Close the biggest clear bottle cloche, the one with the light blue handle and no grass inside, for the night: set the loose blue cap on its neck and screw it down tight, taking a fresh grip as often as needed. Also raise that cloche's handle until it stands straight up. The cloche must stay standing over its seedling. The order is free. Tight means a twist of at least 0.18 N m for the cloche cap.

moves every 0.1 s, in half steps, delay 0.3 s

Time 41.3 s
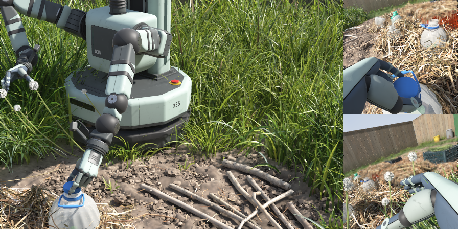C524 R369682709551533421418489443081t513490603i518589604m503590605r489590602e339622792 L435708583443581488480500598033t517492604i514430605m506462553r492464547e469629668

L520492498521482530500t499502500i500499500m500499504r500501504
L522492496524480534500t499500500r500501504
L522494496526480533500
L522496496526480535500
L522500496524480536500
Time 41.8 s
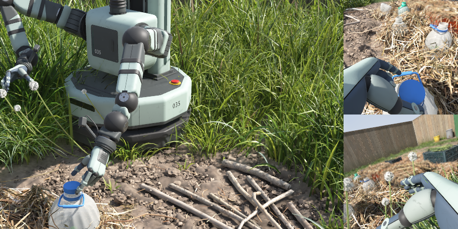C524 R369682709551533421418489443081t513490603i518589604m503590605r489590602e339622792 L439705582429570492471482594047t513502604i513420605m506463561r492466554e476627666

L521502494524478534500
L521504494526478533500
L522506496526480535500
L520508496524480536500
L517508494524480534500
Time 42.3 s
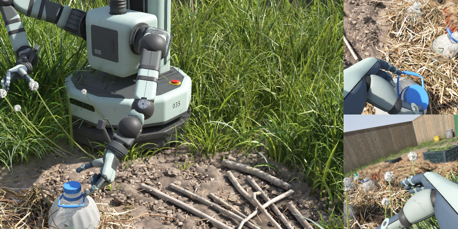C524 R369682709551533421418489443081t513490603i518589604m503590605r489590602e339622792 L444704581412545489465450579047t513501604i513421605m506463562r492466555e489632664

L515510492524480534500
L511512495524480534500
L508514495521482530500
L502512496517488522500
L498510496512492515500
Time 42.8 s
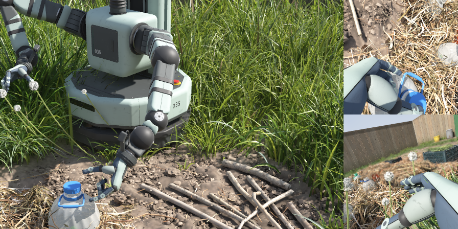C524 R369682709551533421418489443081t513490603i518589604m503590605r489590602e339622792 L448706579404518479473423558047t513501604i513421605m506463562r492466555e499641663

L496506498505494509500
hold
L500500500500500500500
hold
L498498502
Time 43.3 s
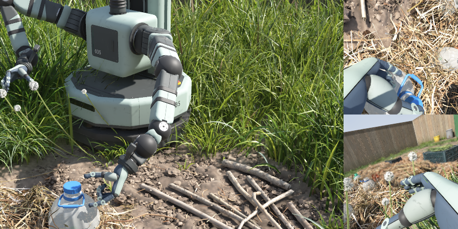C524 R369682709551533421418489443081t513490603i518589604m503590605r489590602e339622792 L448709577404505472482413547047t513501604i513421605m506463562r492466555e501649663

L496498498500502500500
L491504493500506500500
L485508492500510500500
L481508492500510500500
L479504494
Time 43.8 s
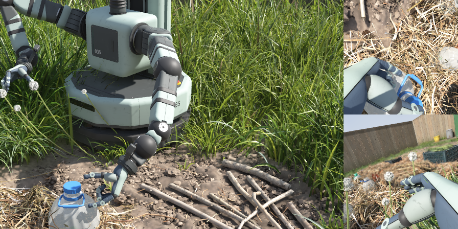C524 R369682709551533421418489443081t513490603i518589604m503590605r489590602e339622792 L447709577404505473482413547047t513501604i513421605m506463562r492466555e501650663

L479504496498502500500
L482500498
L486500500
L490494499498500498500
L494486501494502497500
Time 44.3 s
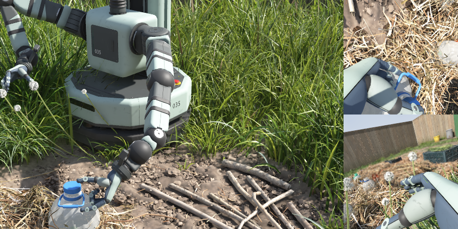C524 R369682709551533421418489443081t513490603i518589604m503590605r489590602e339622792 L442712575403505478485414548047t513501604i513421605m506463562r492466555e495661663

L494478503485506496500
L499474508475508493500
L499474512469508491500
L500476516467506492500e504456496
L500484518465506492500e498464498
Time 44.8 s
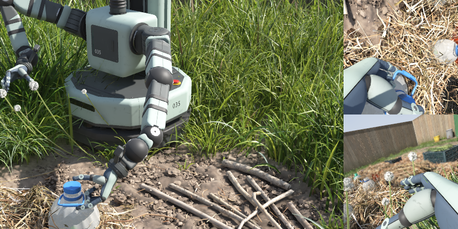C524 R369682709551533421418489443081t513490603i518589604m503590605r489590602e339622792 L440709575402507481484418555047t513501604i513421605m506463562r492466555e494659663

L500486518465506492500
L500488518465504492500
L500492518465504492500
L500494516463504492500
L498496516463502492500
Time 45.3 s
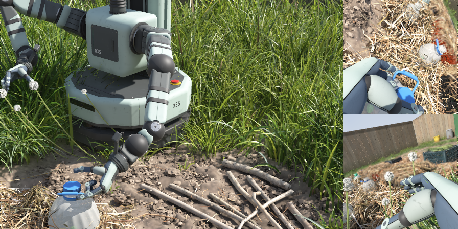C524 R369682709551533421418489443081t513490603i518589604m503590605r489590602e338622791 L440705579402509484481441579047t513501604i513421605m506463562r492466555e495647662

L498498516463502492500
L500500516463502494500
L500502516465502494500
L500502514465502494500
L500504514465502494500
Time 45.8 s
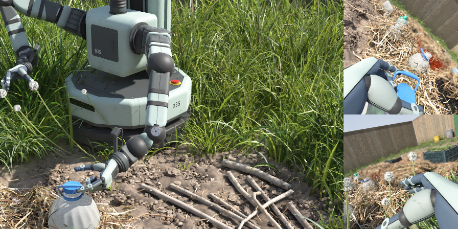C524 R369682709551533421418489443081t513490603i518589604m503590605r489590602e338622791 L440704583402511482480473594047t513501604i513421605m506463562r492466555e495646662

L499506512463502496500
L499504512463500496500
L499506512463500496500
L499504510463500496500
L499508508463500496500
